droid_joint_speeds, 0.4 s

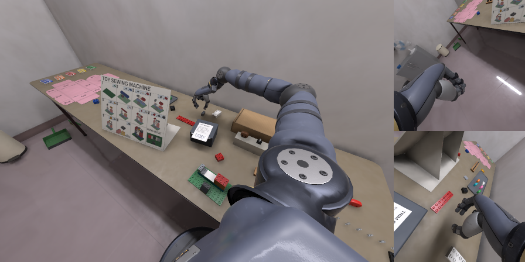R joints 77 76 -81 77 106 -53 -32, 566 -497 99, 0 0 -100, 90 43 0, 32, tips 15 24 124, 24 71 125, 6 71 125, -9 40 66, -21 39 60. L joints 136 93 -106 132 85 -85 40, 397 359 266, 0 0 -100, -100 0 0, 0, tips 15 -41 124, 23 -50 125, 6 -49 125, -10 -41 60, -22 -40 55. Torso joints 577. Base. Head -42 46. Camera 110 -54 549, 52 -47 -72, -67 -74 0

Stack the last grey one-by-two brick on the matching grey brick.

[-0.13, -0.18, 0.04, -0.51, 0.08, 0.09, -0.13, 0.67, 0.000, 0.000, 0.000, 0.000, 0.000, 0.000, 0.000, 0.000, 0.000, 0.000, 0.000, 0.000, 0.000, 0.000, 0.000, 0.00, 0.00, 0.00, 0.00, 0.00, 0.00, 0.00, 1.00, 0.000, 0.000, 0.000, 0.000, 0.000, 0.000, 0.000, 0.000, 0.000, 0.000, 0.000, 0.000, 0.000, 0.000, 0.000, 0.000, 0.000, 0.000, 0.000, 0.00, 0.00]
